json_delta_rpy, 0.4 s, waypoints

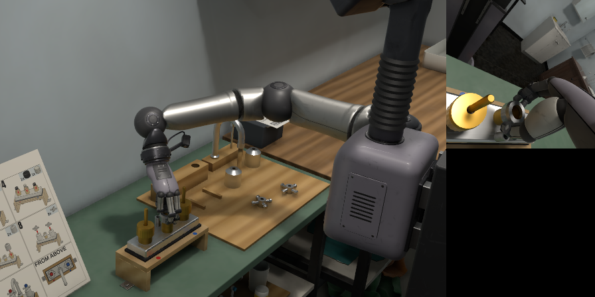R 466 55 129, -1 0 -100, -79 61 1, 33, tips 13 17 105, 20 63 105, 6 61 105, -8 34 55. Base. Camera -211 1127 928, 41 -79 -45, -87 -49 7

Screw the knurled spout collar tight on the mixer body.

{"arm": {"position": {"x": -0.3, "y": -0.1, "z": -0.3}, "rotation": {"roll": -0.1, "pitch": -0.5, "yaw": -12.1}, "grip": 0.18, "thumb": {"thumb_x": 0.9, "thumb_y": 14.0, "thumb_z": -3.0}, "index": {"index_x": 0.0, "index_y": -6.2, "index_z": -1.0}, "middle": {"middle_x": 0.0, "middle_y": -5.8, "middle_z": -1.0}, "ring": {"ring_x": 0.0, "ring_y": 0.0, "ring_z": -2.0}}, "base": {"forward": 0.1, "left": 0.0, "turn_left": 0.0}}
